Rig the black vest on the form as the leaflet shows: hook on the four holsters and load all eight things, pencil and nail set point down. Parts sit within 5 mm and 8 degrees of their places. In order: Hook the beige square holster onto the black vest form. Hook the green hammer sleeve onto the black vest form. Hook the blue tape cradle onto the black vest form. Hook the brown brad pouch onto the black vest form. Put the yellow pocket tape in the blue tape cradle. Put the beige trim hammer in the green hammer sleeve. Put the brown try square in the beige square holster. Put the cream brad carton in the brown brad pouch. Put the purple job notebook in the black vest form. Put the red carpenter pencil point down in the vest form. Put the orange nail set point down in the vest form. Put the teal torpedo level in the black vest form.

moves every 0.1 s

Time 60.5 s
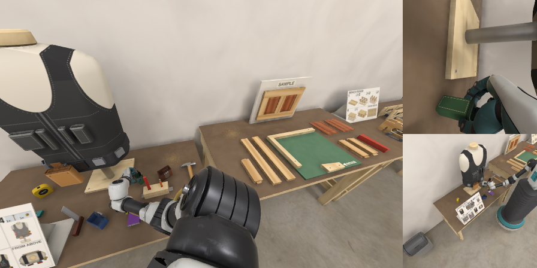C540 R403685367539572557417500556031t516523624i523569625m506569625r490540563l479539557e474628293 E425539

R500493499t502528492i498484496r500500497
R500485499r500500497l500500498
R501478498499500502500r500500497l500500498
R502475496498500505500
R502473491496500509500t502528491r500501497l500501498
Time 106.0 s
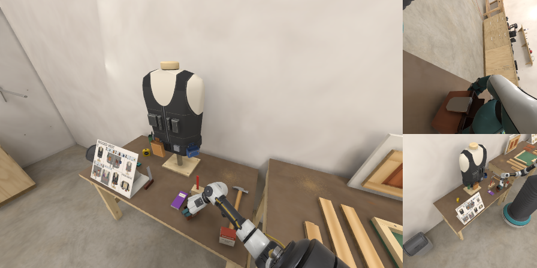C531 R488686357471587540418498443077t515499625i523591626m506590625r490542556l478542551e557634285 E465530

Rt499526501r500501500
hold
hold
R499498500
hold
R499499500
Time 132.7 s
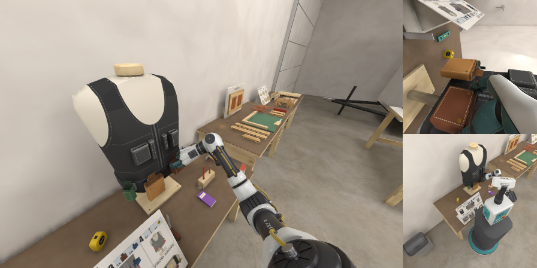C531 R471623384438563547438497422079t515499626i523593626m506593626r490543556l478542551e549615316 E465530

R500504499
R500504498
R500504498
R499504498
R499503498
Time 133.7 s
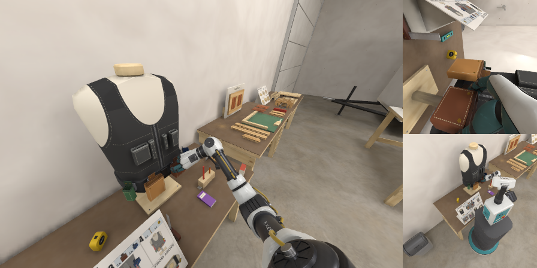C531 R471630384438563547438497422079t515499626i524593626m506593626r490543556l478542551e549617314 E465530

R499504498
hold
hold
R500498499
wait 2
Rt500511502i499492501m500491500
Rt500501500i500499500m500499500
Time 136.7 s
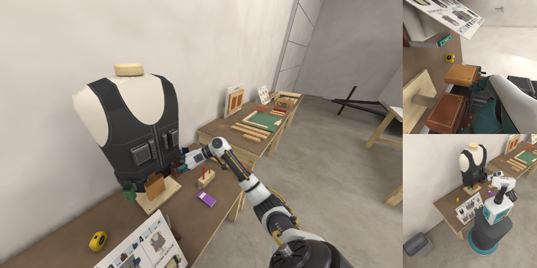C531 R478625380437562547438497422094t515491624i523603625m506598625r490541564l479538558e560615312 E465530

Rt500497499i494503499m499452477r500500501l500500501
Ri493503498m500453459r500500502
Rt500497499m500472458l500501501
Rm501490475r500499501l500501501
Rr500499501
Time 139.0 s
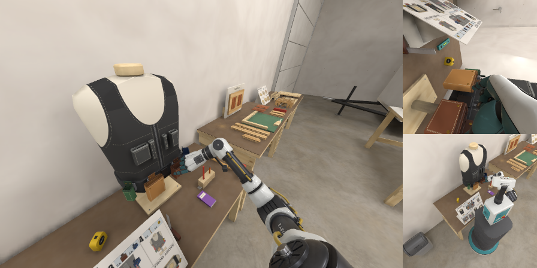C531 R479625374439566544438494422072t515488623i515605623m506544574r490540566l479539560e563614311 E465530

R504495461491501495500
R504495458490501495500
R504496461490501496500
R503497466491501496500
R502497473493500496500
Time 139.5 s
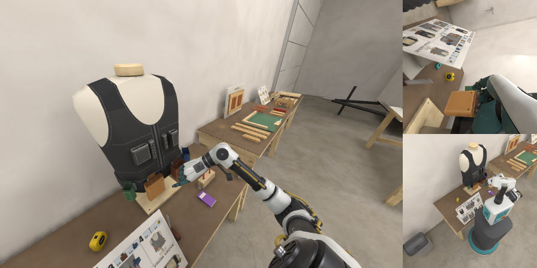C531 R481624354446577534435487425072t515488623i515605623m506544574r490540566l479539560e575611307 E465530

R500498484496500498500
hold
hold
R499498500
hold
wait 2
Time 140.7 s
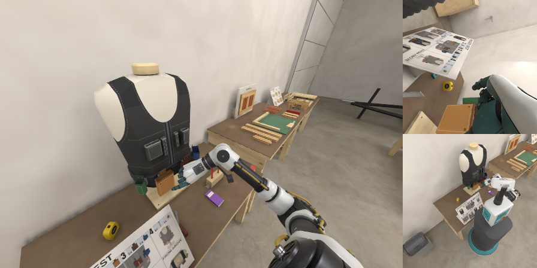C531 R481623352447578532435486425072t515488623i515605623m506544574r490540566l479539560e579610305 E465530

B490513556
B489515565
B488517570
B487518573
B486518577
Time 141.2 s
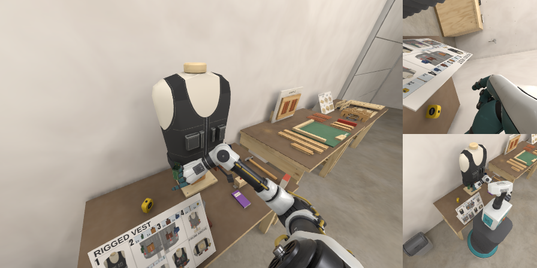C531 R482623352447578532435486426072t515488623i515605623m506544574r490540566l479539560e580610305 E465530

B486518579
B487518576
B487518575
B488517570
B489515565
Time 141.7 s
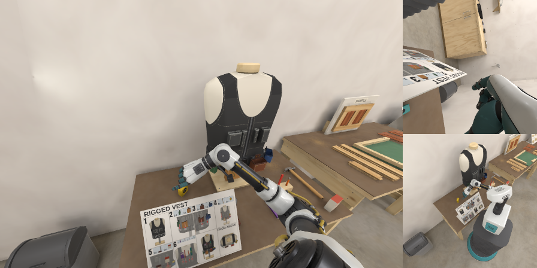C531 R482623352447578532435486426072t515488623i515605623m506544574r490540566l479539560e580610305 E465530

B490514558
B492512548
B494509539
B495506528
B497504516
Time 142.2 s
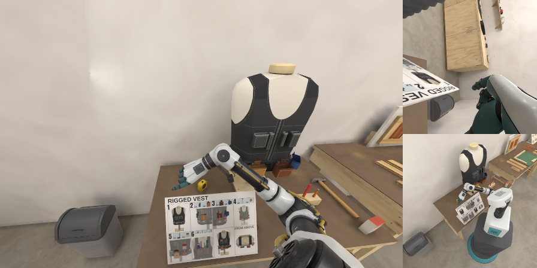C531 R482623352447578532435486426072t515488623i515605623m506544574r490540566l479539560e579610306 E465530

B499502507
B502501508
B505501517
B507502529
B509503541
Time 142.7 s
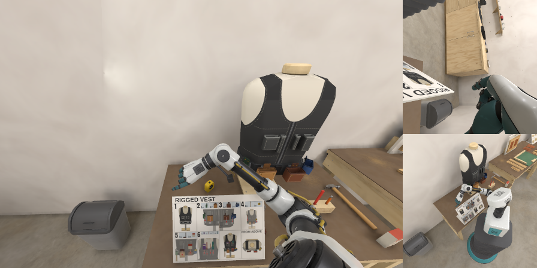C531 R482623352446578532435486426072t515488623i515605623m506544574r490540566l479539560e579610305 E465530

B512504550
B514505559
B515506566
B516506572
B518506575
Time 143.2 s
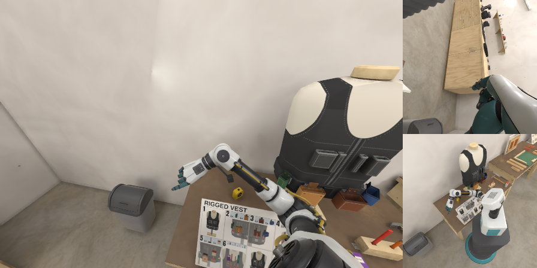C531 R482623352447578532435486425072t515488623i515605623m506544574r490540566l479539560e580610303 E465530

B518507577
B518507577
B517507576
B517506572
B516506568
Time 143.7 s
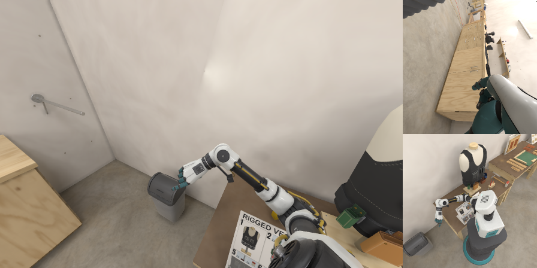C531 R482623352447578532435486425072t515488623i515605623m506544574r490540566l479539560e580610303 E465530

B514505561
B512504552
B510503542
B507503532
B505502521
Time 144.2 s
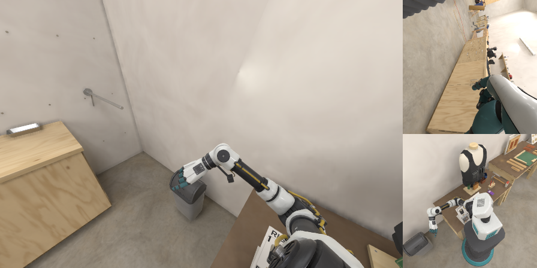C531 R482624352447578532435486426072t515488623i515605623m506544574r490540566l479539560e579610305 E465530

B502501509
hold
hold
hold
hold
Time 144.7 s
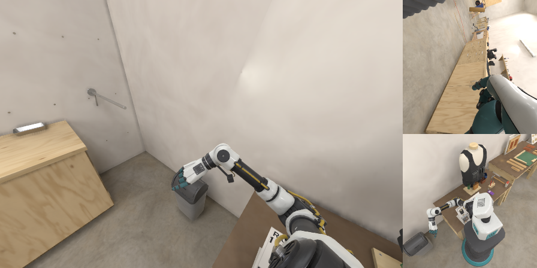C531 R482623352447578532435486426072t515488623i515605623m506544574r490540566l479539560e577610307 E465530

hold
hold
hold
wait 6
E498501
E482503
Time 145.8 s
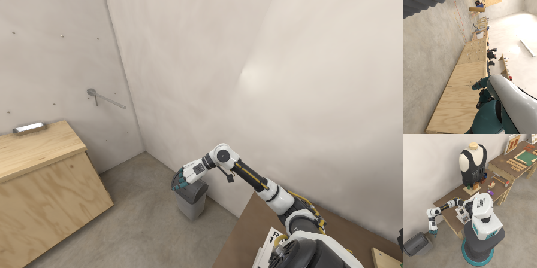C531 R482623352447578532435486425072t515488623i515605623m506544574r490540566l479539560e577610306 E465530

E453507
E419511
E391514
E378516
E381516
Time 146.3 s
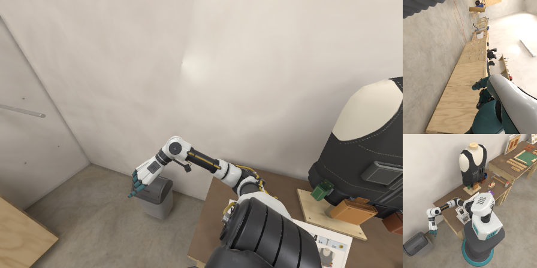C534 R431622333438578507472486405072t515488623i515605623m506544574r490540566l479539560e537609331 E440533

E402513
E436508
hold
hold
hold
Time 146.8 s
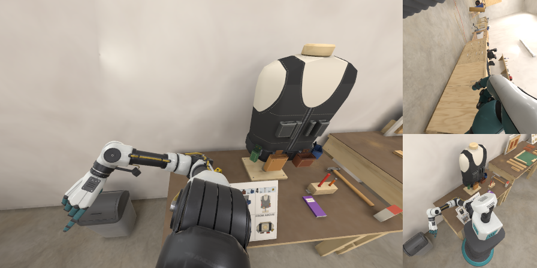C537 R399621302440578485506486401072t515488623i515605623m506544574r490540566l479539560e499608337 E420536

hold
hold
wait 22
R502501502501503497500t500507502i500493502
R504503506502506494500
R507505509502510491500
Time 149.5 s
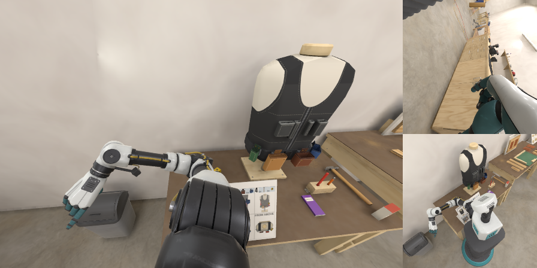C537 R400622304443582489500487401063t515493624i515599625m506544574r490540566l479539560e500607338 E420536

R509507511502512489500
R510509513503514489500
R509509514503515489500
R510509514503516488500
R510509514503516489500
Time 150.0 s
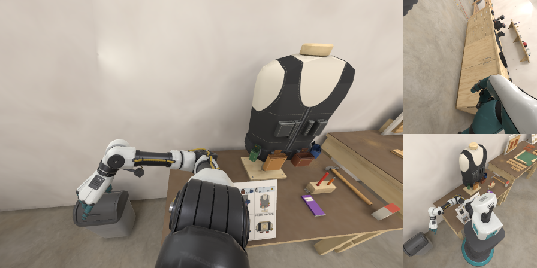C537 R406628312461592506472495404061t515495625i515599625m506544574r490540566l479539560e504604340 E420536

R511510514504517489500
R510510514503517490500
R511510515503517491500
R511510515504517491500
R511510515504518492500
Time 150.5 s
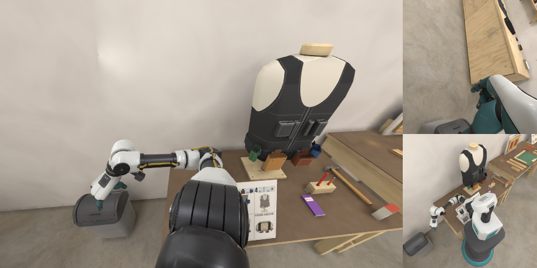C537 R413634321482596521444507418061t515495625i515599625m506544574r490540566l479539560e509601342 E420536

R511510514503518492500
R512509515504518493500
R512509516504518493500
R513510516504518494500
R513510516504518494500
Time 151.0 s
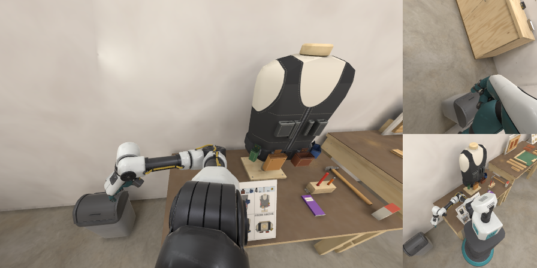C537 R420640331502596529422520441061t515495625i515599625m506544574r490540566l479539560e514599342 E420536

R513509516505518494500
R513509516505519495500
R514510516505519496500
R515510517505518496500
R515509517506518496500
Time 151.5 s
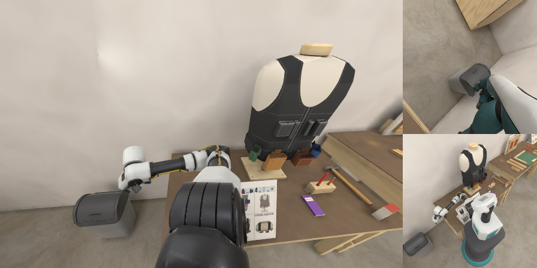C537 R428645340521592533409531472061t515495625i515599625m506544574r490540566l479539560e518599342 E420536

R515508517506519496500
R516509517506519496500
R517509518506518497500
R518509518506518497500
R518508519506518497500
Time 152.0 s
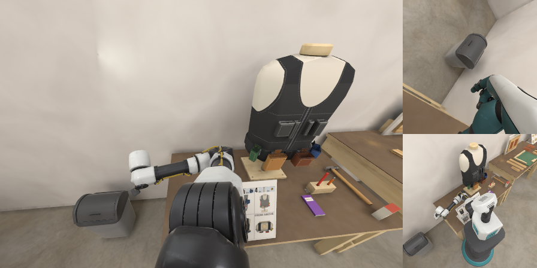C537 R438650350537587533407537507061t515495625i515599625m506544574r490540566l479539560e521599341 E420536

R518508518507519497500
R519508519507519498500
R520508518507518498500
R521508520507518497500
R521508519507518498500
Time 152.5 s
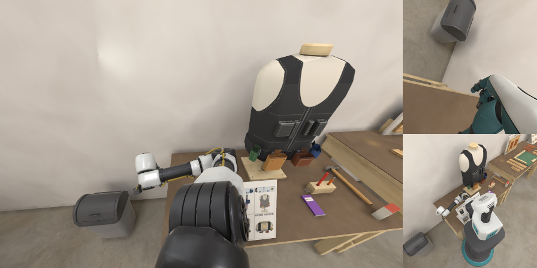C537 R449655361551582527417538542061t515495625i515599625m506544574r490540566l479539560e524600340 E420536

R521507520507518498500
R522507520507518498500
R523507519507518497500
R524507520508518497500
R524507520508518498500
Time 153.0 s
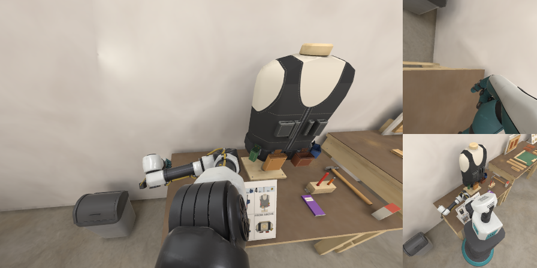C537 R462660372562576519438533571061t515495625i515599625m506544574r490540566l479539560e526600339 E420536

R524507520507518498500
R525506520507518497500
R526506520508519497500
R527506520508518498500
R527506520507518498500
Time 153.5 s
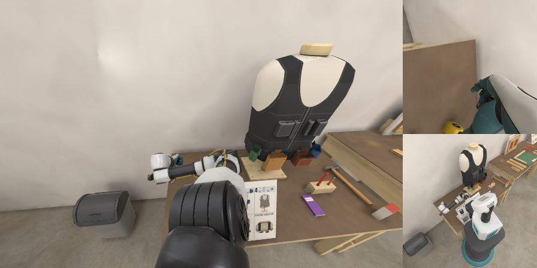C537 R476664382569572506466524591061t515495625i515599625m506544574r490540566l479539560e527601338 E420536

R528505520507518498500
R529505520507518498500
R530505520507518498500
R529505519506518498500
R530505519506519498500
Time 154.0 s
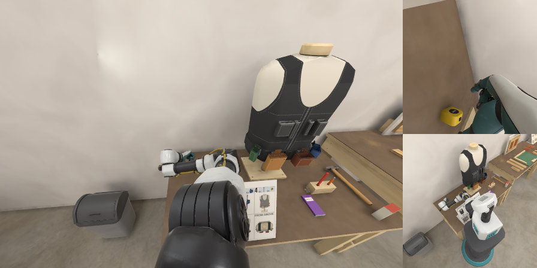C537 R491667393571570491499514599061t515495625i515599625m506544574r490540566l479539560e526600339 E420536

R530504518506519499500
R530504517506519500500
R530503516506519500500
R529503515506518500500
R528503514506518501500
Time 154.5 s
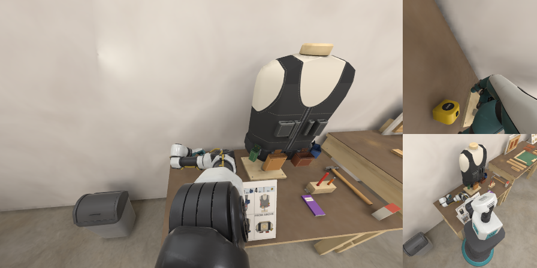C537 R506670401564572474533504594061t515495625i515599625m506544574r490540566l479539560e523601339 E420536

R527503512506519502500
R525503510505519503500
R521503507505517504500
R517502504505515504500
R513501502504513503500
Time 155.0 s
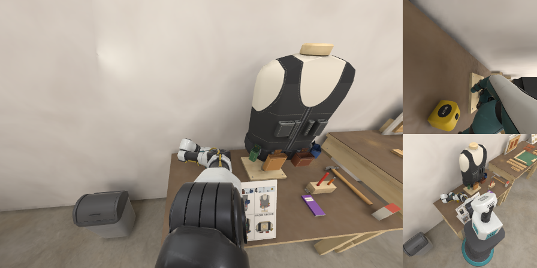C537 R517673406549579463561499579061t515495625i515599625m506544574r490540566l479539560e519602340 E420536

R509500500503511503500
R506500498502508502500
R503498498501504501500
hold
hold
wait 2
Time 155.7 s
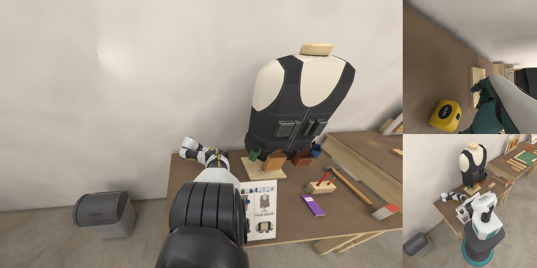C537 R519674406543580460569500573061t515495625i515599625m506544574r490540566l479539560e517602340 E420536

hold
R499497497
hold
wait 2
R506507492t500504500i500495500
R512517487500498500500
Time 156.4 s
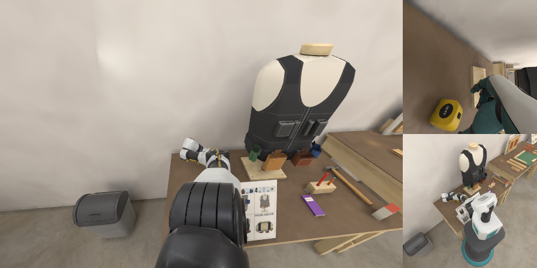C537 R521677404544580460568500573057t515497625i515595626m506544574r490540566l479539560e518602340 E420536

R514523484t500504500
R513522486i500497500
R511519488501499500500t500510501i500490501m500500498r500500498l500500498
R508513491t500502500i500497500m500500499r500500499l501500500
R504506494t500499500i500504500m500500501r500500501
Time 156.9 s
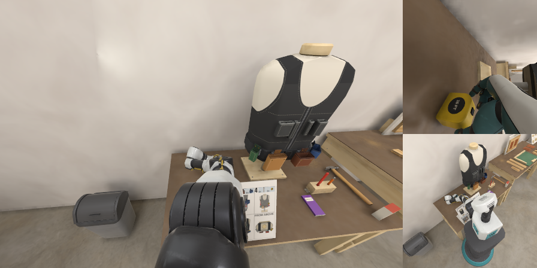C537 R527688399545581461567499575047t515504625i515588626m506544573r490540565l479539559e521607335 E420536

Rt500496499m500500501r500500501l500500501
R499498498
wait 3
Rt500505500i500497500
hold
Rt500505500i500497500
Rt500505500i500497500
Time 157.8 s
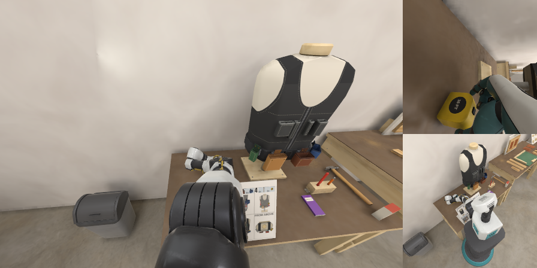C537 R527688399545581461567499575047t515505624i515590626m506544574r490540566l478539560e521608335 E420536

Rt500505500
Rt500505500i500497500
Rt500504500i500497500
Rt500499500i500497500
Ri500497500
Ri500501500
Rt500510500i500492500m500500499r500500499l501500499
Rt501520498i501482499m500500497r500500497l501500497
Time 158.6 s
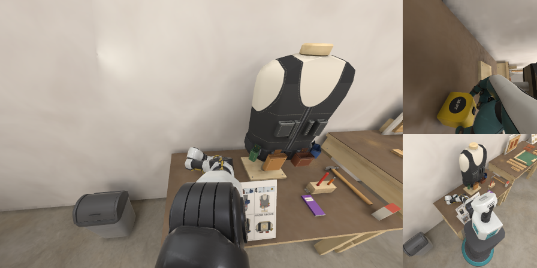C537 R527688399545581461567499575039t515510624i515585626m506544574r490540566l479539559e521608335 E420536

Rt502527496i502475497
Rm500500497r500500497l501500497
Rt502527495i503474495m500500497r500500497
Rm500500497r500500497l500500498
R500497498m500500497r500500497l500500498
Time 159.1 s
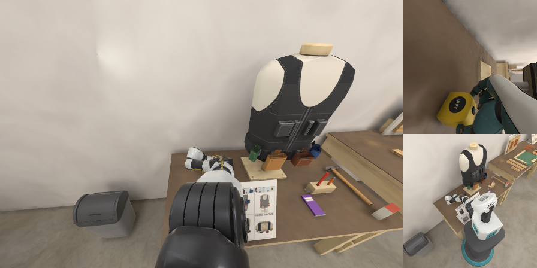C537 R527688399545581461567499575036t515513625i515583625m506544568r490540561l479539555e521608335 E420536

R500496498i502475496m501500497r500500497l500500498
R500494499
R500490499m500500497r500501498l500501498
R499486499
R499482498499499499500
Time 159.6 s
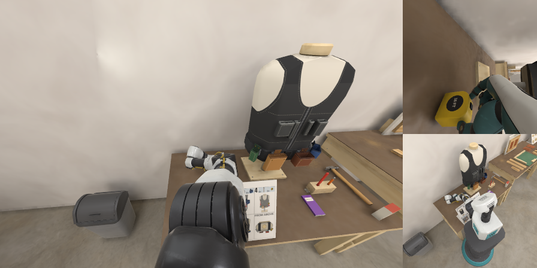C537 R527684399545581462566499575025t516521624i515577625m506544564r490540557l479540552e524604337 E420536

R497482497497497499500t500526494i503473494m500501498r499501499l500501499
R495488495494492499500t501517496i502483496m500501499
R492493495492487498500t500508499i500494499r500502500l500501500
R489495493490485497500t500505500i500496500m500500501
R489496492491487498500t499490505i498508505m500499511r500499509l501498508
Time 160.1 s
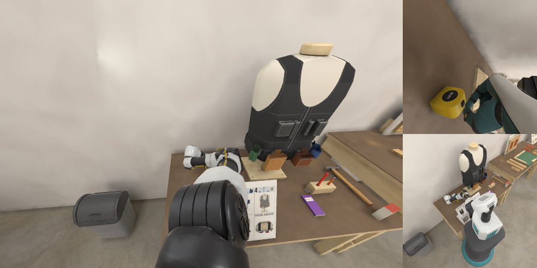C537 R523680397555574461551507586000t516542620i517555622m506544564r490542558l478541552e528599339 E420536

R494496494495493499500t499492504i499507504
Rt499496503i499503503m500500508
Rt500503501i500497501l500500502
Ri500495500
Rt500505500i501493500
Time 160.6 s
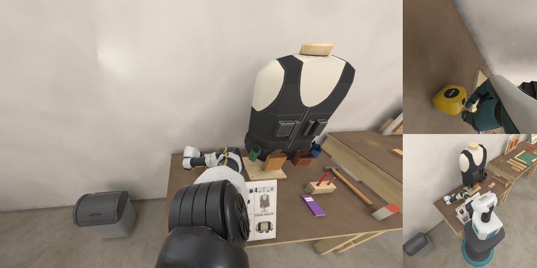C537 R523680397557572461548509587000t515538624i516558626m506544574r490541566l479539560e528598339 E420536

Rt500505500i501494500
Rt500487500i499510499
Rt500474500i499523500
Rt500465500i499530500
Rt500471499i500529499
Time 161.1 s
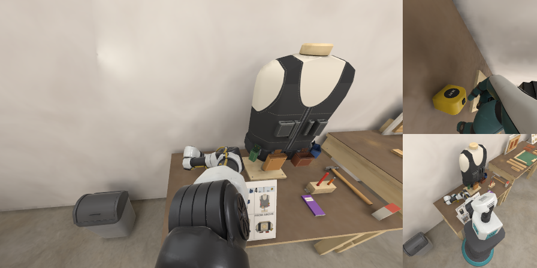C537 R523680397557572461548509587036t515511625i515581626m506544574r490541566l479539560e529598339 E420536

Rt500483499i500518499
hold
hold
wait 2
R499497501502503500500
R499497504503505501500
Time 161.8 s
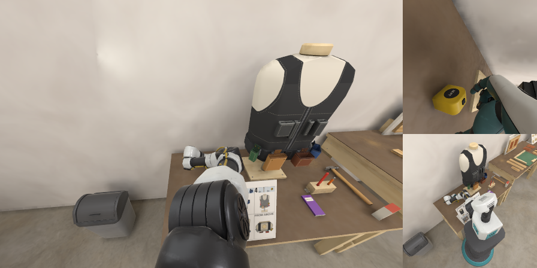C537 R523680397556573461549508587054t515499624i515594625m506544574r490541566l479539560e528599339 E420536

R500498506504506501500
R500498506504507501500
R500498505504507502500
R500498506505507502500
R500498506505507501500
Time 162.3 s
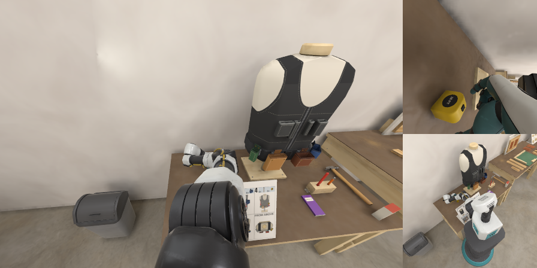C537 R523680401549577460559504580054t515499624i515594625m506544574r490541566l479539560e524602339 E420536

R501500504504507501500
R502503503504507501500
R504507500504506501500
R507512494503504501500
R509515491
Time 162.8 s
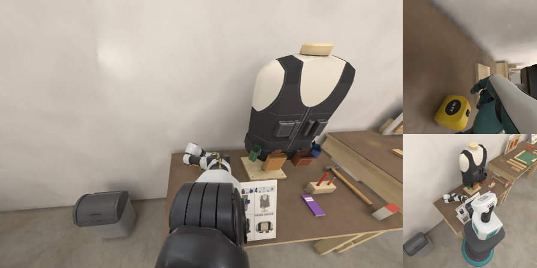C537 R524684402543581460568500573054t515499624i515594625m506544574r490541566l479539560e519606337 E420536

R509514490
R506509492
hold
hold
hold
hold
